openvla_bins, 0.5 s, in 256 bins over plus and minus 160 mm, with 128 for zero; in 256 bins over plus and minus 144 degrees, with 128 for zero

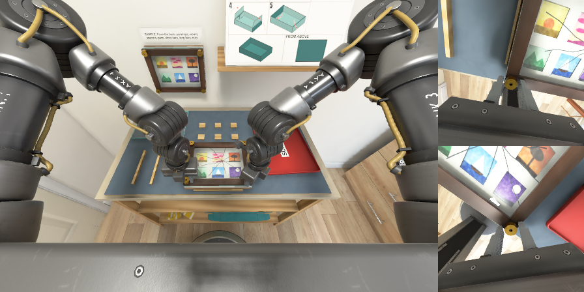R 118 127 557, 0 61 79, 62 -62 48, 32. L -126 127 555, 0 61 79, 100 -2 1, 32. Base. Head 0 53. Camera 597, 0 -61 -79

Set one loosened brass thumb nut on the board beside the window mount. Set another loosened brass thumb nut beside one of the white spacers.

128 128 128 128 160 170 75 128 128 128 128 160 170 75 128 128 128 128 128
